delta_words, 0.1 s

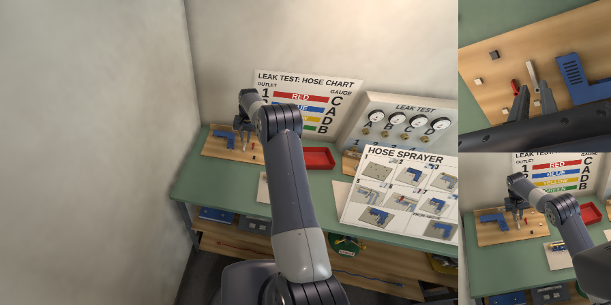R 77 645 669, 0 100 -1, -98 0 20, 19. Base. Camera 1527, 0 74 67, 100 0 0

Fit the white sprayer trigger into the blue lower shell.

R left 1 down 13 B500500500
